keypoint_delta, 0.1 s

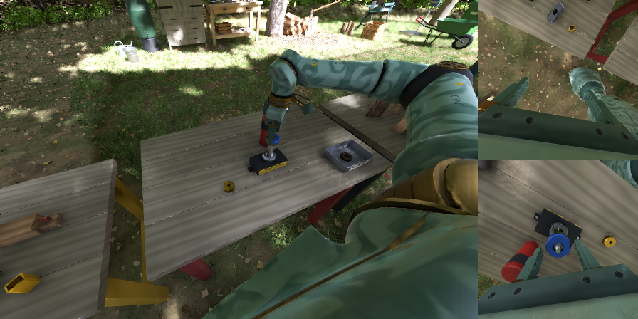R 122 367 440, 0 100 0, -43 0 -90, 61. L -535 85 -151, 0 100 0, 83 0 56, 110. Base. Head -34 49. Camera 532, 0 75 66, 100 0 0

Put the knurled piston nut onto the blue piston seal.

R495466497484500503516498491 L500500500 B500500500
